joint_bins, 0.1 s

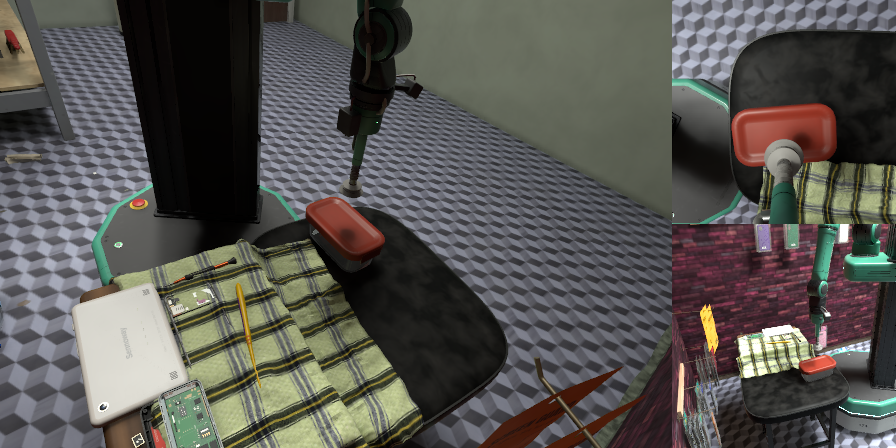R joints -60 38 41 85 3 16 -68, 249 332 599, -1 1 -100, 83 56 0, 40. Torso joints 607. Camera 825 207 1014, -75 14 -65, 6 99 14

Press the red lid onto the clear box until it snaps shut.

128 127 128 129 128 129 128 255 128
